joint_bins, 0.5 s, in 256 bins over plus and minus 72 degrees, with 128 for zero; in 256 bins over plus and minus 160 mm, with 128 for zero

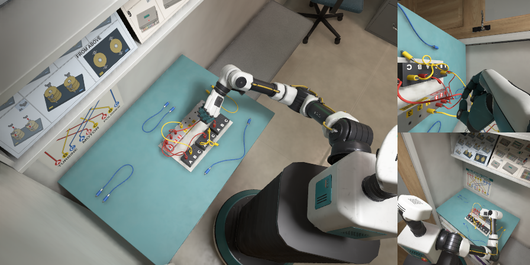R joints 14 47 104 91 -75 -101, 497 -305 176, 64 16 -75, -20 98 4, 0, tips 18 38 106, 19 55 107, 7 43 70, -10 40 63, -21 40 57. Torso joints 446. Base. Camera 442 261 1272, 4 -41 -91, -98 -20 5

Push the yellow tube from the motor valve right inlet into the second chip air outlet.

99 128 166 91 127 184 34 128 124 128 128 132 128 128 128 130 128 128 130 128 128 129 128 128 128 128
